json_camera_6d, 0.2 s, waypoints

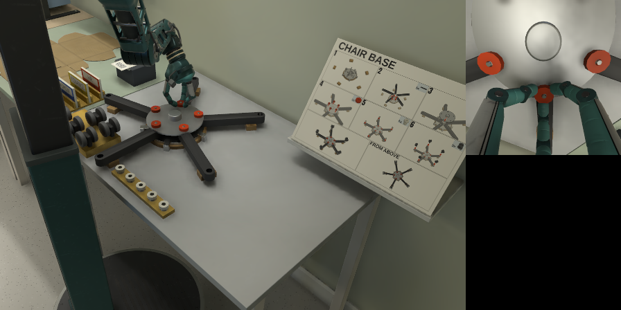R -178 -183 1511, -3 79 61, -76 -42 49, 23, tips 0 -19 151, 18 10 152, -18 10 151. Base. Camera 1640, 4 -79 -61
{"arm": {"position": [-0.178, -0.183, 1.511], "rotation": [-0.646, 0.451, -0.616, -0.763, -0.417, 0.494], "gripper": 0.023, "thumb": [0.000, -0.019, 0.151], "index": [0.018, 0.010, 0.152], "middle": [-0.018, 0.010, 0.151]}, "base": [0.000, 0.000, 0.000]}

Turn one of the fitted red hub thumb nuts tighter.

{"arm": {"position": [-0.179, -0.184, 1.511], "rotation": [-0.830, 0.318, -0.458, -0.556, -0.522, 0.646], "gripper": 0.008, "thumb": [0.000, 0.009, 0.133], "index": [-0.019, -0.011, 0.123], "middle": [0.017, -0.011, 0.124]}, "base": [0.000, 0.000, 0.000]}
